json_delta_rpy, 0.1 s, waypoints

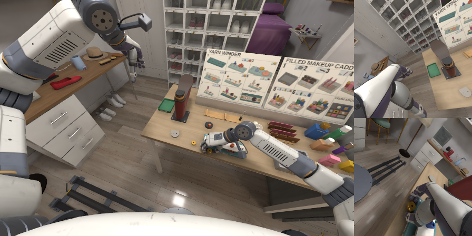R 437 -152 15, 0 0 -100, 12 99 0, 35, tips 15 22 124, 24 71 125, 6 72 125, -10 40 66, -22 39 60. L 565 191 385, 0 0 -100, -100 0 0, 96, tips 15 12 123, 21 -106 124, 4 -106 125, -13 -107 122, -28 -104 102. Base. Camera 129 6 611, 67 5 -74, 7 -100 0

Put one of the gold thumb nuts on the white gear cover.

{"right": {"position": {"x": -0.1, "y": 0.2, "z": 0.7}, "rotation": {"roll": 0.0, "pitch": -0.1, "yaw": -0.1}, "grip": 0.25, "thumb": {"thumb_x": 0.1, "thumb_y": 6.0, "thumb_z": 0.0}, "index": {"index_x": 0.0, "index_y": -4.0, "index_z": 0.0}, "middle": {"middle_x": 0.0, "middle_y": -4.0, "middle_z": 0.0}, "ring": {"ring_x": 0.0, "ring_y": -0.2, "ring_z": 0.1}, "little": {"little_x": 0.8, "little_y": 0.0, "little_z": -0.8}}, "left": {"position": {"x": 0.3, "y": 0.1, "z": 0.1}}, "base": {"forward": 0.0, "left": -0.1, "turn_left": 0.0}}
